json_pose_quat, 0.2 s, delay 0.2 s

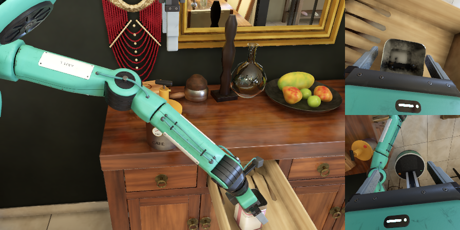R 577 35 1309, 0 0 -100, 0 -100 0, 110. L 842 50 756, 54 12 -84, 20 -98 -1, 110. Camera 523 -569 1489, 9 85 -52, 100 -10 0
{"right": {"position": [0.577, 0.035, 1.309], "rotation": [0.000, 1.000, 0.000, -0.001], "gripper": 0.110}, "left": {"position": [0.842, 0.050, 0.756], "rotation": [0.033, -0.953, -0.096, -0.285], "gripper": 0.110}}

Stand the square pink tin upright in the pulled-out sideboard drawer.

{"left": {"position": [0.835, 0.049, 0.830], "rotation": [0.033, -0.953, -0.096, -0.284]}}
